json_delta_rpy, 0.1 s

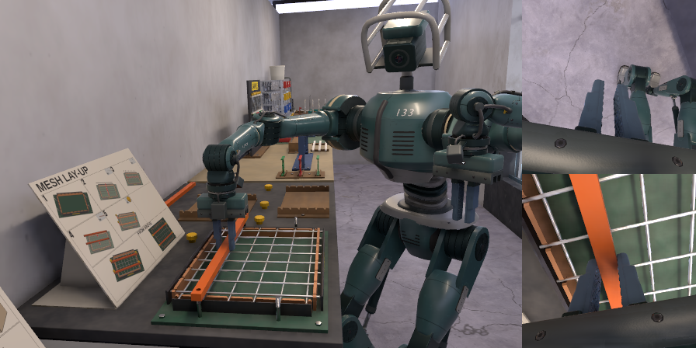R 614 -78 58, 0 0 -100, -70 71 0, 20. L 329 340 164, 0 0 -100, 0 -100 0, 13. Base. Camera 1089 728 436, -58 -79 -22, -80 60 -5

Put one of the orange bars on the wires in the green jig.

{"right": {"grip": 0.00}}
